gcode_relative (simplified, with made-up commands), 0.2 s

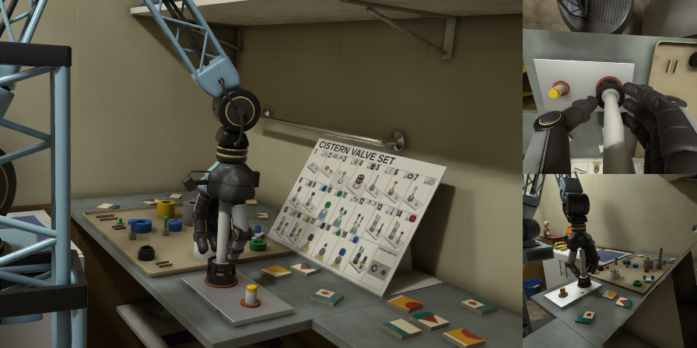R 170 -467 88, 4 1 -100, 99 15 5, 43, tips 0 -33 176, 30 29 178, 0 33 179, -30 30 178. Base. Camera -818 -86 447, 89 -41 -19, -40 -91 6

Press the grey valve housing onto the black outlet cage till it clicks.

G91 G1 X0.0 Y0.0 Z0.0 A0.0 B0.0 C0.0 S43.8
M100 (middle) 0.0 -1.0 0.1
